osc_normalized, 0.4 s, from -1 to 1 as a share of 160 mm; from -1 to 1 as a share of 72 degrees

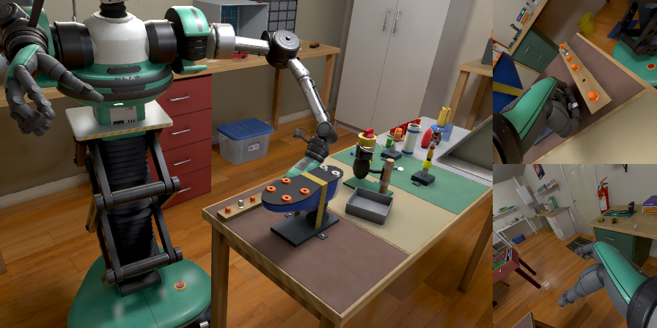R 527 -187 409, 63 56 -54, 70 -72 6, 96, tips 15 -12 123, 21 106 124, 4 106 125, -13 107 122, -28 104 102. L 403 383 -4, 8 0 -100, -12 99 -1, 3, tips 18 -34 106, 19 -58 108, 6 -44 63, -10 -41 57, -22 -41 51. Base. Camera 1136 -254 614, -75 47 -46, 51 86 5

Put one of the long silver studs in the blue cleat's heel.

[0.000, 0.000, 0.000, 0.000, 0.000, 0.000, -1.00, 0.000, 0.000, 0.000, 0.000, 0.000, 0.000, 0.000, 0.000, 0.000, 0.000, 0.000, 0.000, 0.000, 0.000, 0.000, -0.007, -0.001, 0.023, 0.000, 0.000, 0.000, 0.99, 0.000, 0.000, 0.000, 0.000, 0.000, 0.000, 0.000, 0.000, 0.000, 0.002, -0.011, -0.005, 0.000, 0.000, 0.000, 0.000, 0.000, 0.000]
